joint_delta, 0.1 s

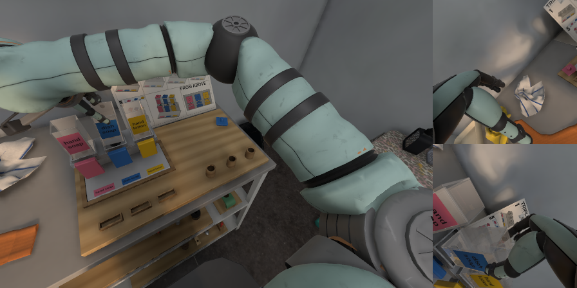R joints 113 26 -83 84 100 -118 114, 558 7 1093, 12 -38 -92, 99 -1 13, 31, tips 13 8 105, 13 67 105, 5 38 53. L joints 128 92 -92 101 125 -92 63, 499 332 1240, 0 0 -100, -100 0 0, 81, tips 13 10 103, 18 -89 104, 3 -90 105. Torso joints 245. Base. Head -31 41. Camera 130 -41 1369, 55 -39 -74, -51 -86 7

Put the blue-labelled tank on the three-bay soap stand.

R497502501501497503499485t501522497i502479496m500500500
